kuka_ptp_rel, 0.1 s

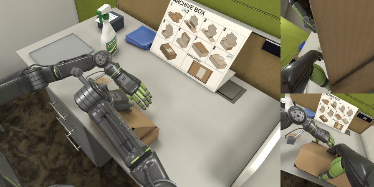R joints 93 28 -72 115 69 -93 91, 445 -13 153, -7 25 -96, 100 -4 -9, 83, tips 15 1 126, 21 98 126, 4 101 125, -12 102 121, -27 97 106. L joints 66 24 -53 73 95 -63 -61, 590 18 49, 28 -28 -92, 3 96 -28, 96, tips 15 10 123, 21 -104 125, 4 -104 125, -13 -105 121, -28 -103 103. Torso joints 230. Base. Camera 199 -419 781, 45 47 -76, 73 -68 1

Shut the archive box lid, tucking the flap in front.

R: PTP_REL {A1 0.46, A2 0.33, A3 -1.61, A4 2.01, A5 -3.05, A6 0.62, A7 1.31}
R: GRIP(80.1)
R: SET_index({index_x 0.0, index_y -1.2, index_z 0.8})
R: SET_ring({ring_x 0.1, ring_y -1.4, ring_z 0.9})
L: PTP_REL {A1 -0.10, A2 -0.01, A3 -0.06, A4 0.25, A5 -0.05, A6 0.05, A7 0.08}
